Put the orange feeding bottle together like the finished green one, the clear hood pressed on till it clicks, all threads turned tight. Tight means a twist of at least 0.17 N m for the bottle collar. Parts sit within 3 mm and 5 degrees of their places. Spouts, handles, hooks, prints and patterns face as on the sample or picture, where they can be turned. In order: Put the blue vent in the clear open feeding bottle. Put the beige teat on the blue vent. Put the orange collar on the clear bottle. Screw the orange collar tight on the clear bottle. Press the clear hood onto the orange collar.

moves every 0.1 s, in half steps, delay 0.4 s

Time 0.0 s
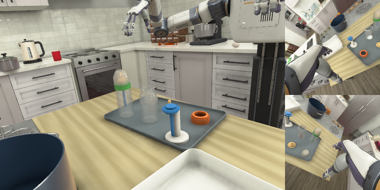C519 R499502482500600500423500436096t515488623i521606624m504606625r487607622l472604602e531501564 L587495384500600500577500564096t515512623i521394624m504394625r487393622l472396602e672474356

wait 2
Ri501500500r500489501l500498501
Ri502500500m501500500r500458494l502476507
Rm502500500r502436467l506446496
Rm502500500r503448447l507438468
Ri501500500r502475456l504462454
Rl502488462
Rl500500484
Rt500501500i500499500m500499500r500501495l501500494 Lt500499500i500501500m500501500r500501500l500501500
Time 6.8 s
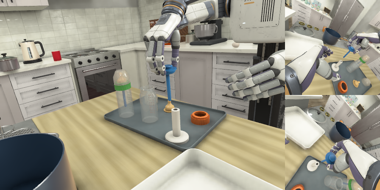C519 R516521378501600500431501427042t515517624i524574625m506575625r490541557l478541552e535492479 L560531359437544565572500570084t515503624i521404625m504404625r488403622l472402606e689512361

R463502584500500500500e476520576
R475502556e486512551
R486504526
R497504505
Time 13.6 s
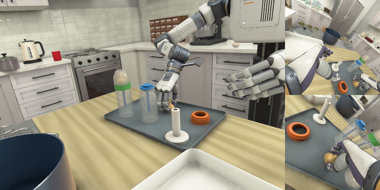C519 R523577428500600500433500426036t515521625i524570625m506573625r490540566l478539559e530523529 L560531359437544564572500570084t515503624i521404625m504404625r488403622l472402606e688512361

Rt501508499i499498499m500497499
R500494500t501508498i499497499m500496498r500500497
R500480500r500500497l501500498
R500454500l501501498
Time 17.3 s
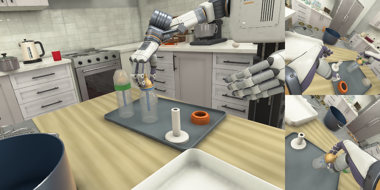C519 R502543408495600501432497427038t515520625i524573626m506574625r490543556l478542551e526507509 L560531359437544564572500570084t515503624i521404625m504404625r488403622l472402606e688512361

R500492500l500500503
R500478500r500500502l500500502
R518464498t500489500i500511500m500511500r500500502
R549456492500500498500t500488500i500512500m500512500r500500502
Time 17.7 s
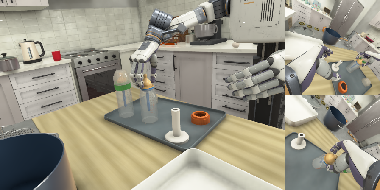C519 R502542408495600501432497427050t515514625i524579626m506579625r490541562l478540556e526507509 L560531359437544564572500570084t515503624i521404625m504404625r488403622l472402606e688512361

R580464484r500500502l501500501
R602486478500502498500m500504500
R606520479501502498500
R600550481501502496500l500499501
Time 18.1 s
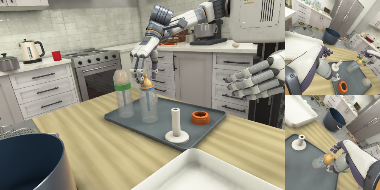C519 R506537408495600500432497427066t515506625i524588626m506588625r490541564l478540558e525505508 L559531360437544564572500570084t515503624i521404625m504404625r488403622l472402606e688512361

R584572483e525548475
R575588485499502496500
R567596487
R563600488
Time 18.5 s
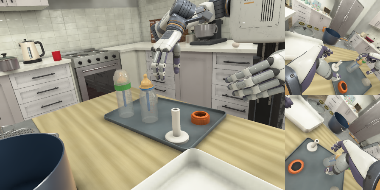C519 R526539404497600501431498428074t515502624i524591626m506591625r490541565l479539559e527507502 L560531359437544565572500570084t515503624i521404625m504404625r488403622l472402606e688512361

R555592488500500498500
R539578492
R524554496500500498500
R510530499
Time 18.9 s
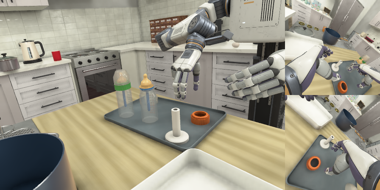C519 R540557401498600500430499428074t515502624i524591626m506591625r490541566l478539560e533517498 L560531359437544564572500570084t515503624i521404625m504404625r488403622l472402606e688511361

R502510500
hold
hold
R500512502
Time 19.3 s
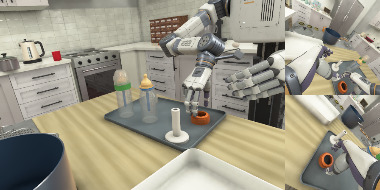C519 R546569400500600500430500428074t515502624i524591626m506591625r490541566l478539560e536523497 L560531359437544564572500570084t515503624i521404625m504404625r488403622l472402606e688511361

R502524501e507518504
R502534501
R500534500t500505500i500496500m500495500
R498526500
R500516500i500496500m500495500
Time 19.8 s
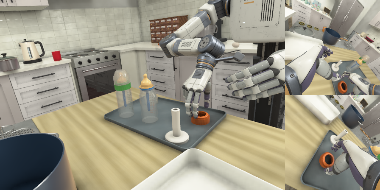C519 R546571400500600500430500428074t515502624i524591626m506591625r490541566l478539560e537524497 L560531359437544564572500570084t515503624i521404625m504404625r488403622l472402606e688512361

Rt500504500i500496500m500495500
Rt500504500i500496500m500495500
Rt500504500i500496500m500495500
Rt500499500i500496500m501500500
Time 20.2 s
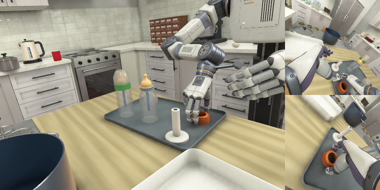C519 R546577400500600500430500428067t515506624i524588626m506587625r490541566l478539560e538527498 L560531359437544564572500570084t515503624i521404625m504404625r488403622l472402606e688512361

Ri500496500
Rt500501500i500500499m500499500
Rt500510500i500498500m500495499r500500499l501501499
Rt501518499i499494500m499491499r500500497l501500497
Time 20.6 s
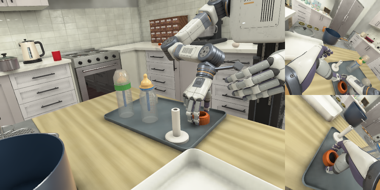C519 R547577400500600500430500428060t515508624i524584626m506583626r490541566l478539560e538527498 L560531359437544564572500570084t515503624i521404625m504404625r488403622l472402606e689512361

Rt501522498i499491500m500490498
R500492500i499490499m500489498r500500497l501500497
R500478500t501521498i499489499m500488498r500500497l501501497
R492452502500498500500 L495500505500498500500
